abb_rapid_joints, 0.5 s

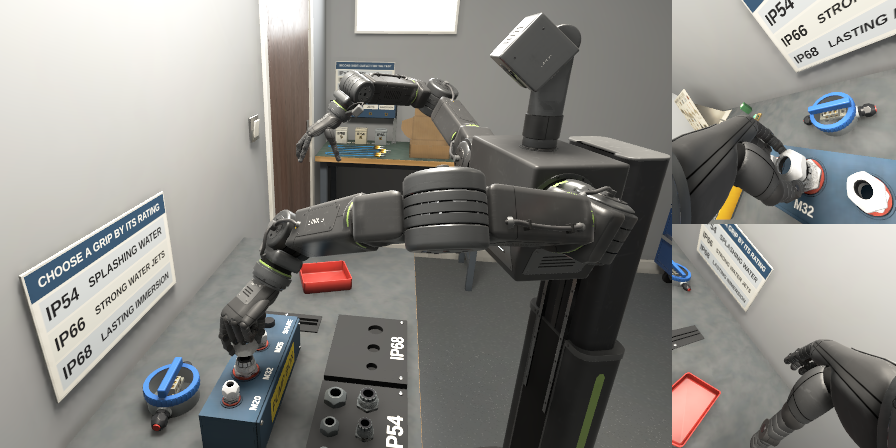R joints 4 109 14 120 95 -65 36, 447 -352 315, 0 0 -100, 100 0 0, 81, tips 13 -10 103, 18 89 104, 3 90 105, -11 90 102, -24 88 86. L joints 109 27 -124 91 68 -70 104, 609 162 124, -1 0 -100, -84 -54 1, 21, tips 13 -16 104, 12 -62 105, 5 -38 53, -9 -35 47, -18 -35 43. Torso joints 753. Base. Camera 522 782 590, -10 -92 -38, -99 10 1
T_ROB_R: MoveAbsJ [4.5,109.3,14.1,119.6,95.1,-65.0,36.3], vmax, fine, tool0;
T_ROB_R: g_MoveTo 80.6;
T_ROB_R: Set_thumb [12.5,-10.4,103.3];
T_ROB_R: Set_index [17.8,89.0,104.3];
T_ROB_R: Set_middle [3.3,89.6,105.3];
T_ROB_R: Set_ring [-10.5,89.9,102.2];
T_ROB_R: Set_little [-23.7,87.8,85.8];
T_ROB_L: MoveAbsJ [108.5,27.0,-123.6,91.5,68.0,-69.8,103.8], vmax, fine, tool0;
T_ROB_L: g_MoveTo 20.9;
T_ROB_L: Set_thumb [12.6,-16.5,104.2];
T_ROB_L: Set_index [12.5,-62.4,105.4];
T_ROB_L: Set_middle [5.2,-37.6,53.0];
T_ROB_L: Set_ring [-8.7,-35.1,47.0];
T_ROB_L: Set_little [-18.2,-34.7,42.7];
Set_torso [752.9];
Set_base [0.0,0.0,0.0];

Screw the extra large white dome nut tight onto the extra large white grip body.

T_ROB_L: MoveAbsJ [107.0,25.6,-123.8,89.8,67.6,-71.5,107.3], vmax, fine, tool0;
T_ROB_L: g_MoveTo 6.0;
T_ROB_L: Set_thumb [13.5,-28.4,101.7];
T_ROB_L: Set_index [13.8,-49.9,103.2];
T_ROB_L: Set_middle [5.2,-37.1,53.6];
T_ROB_L: Set_ring [-8.9,-35.3,46.8];
T_ROB_L: Set_little [-17.9,-34.7,42.6];
Set_base [0.1,-0.1,0.0];
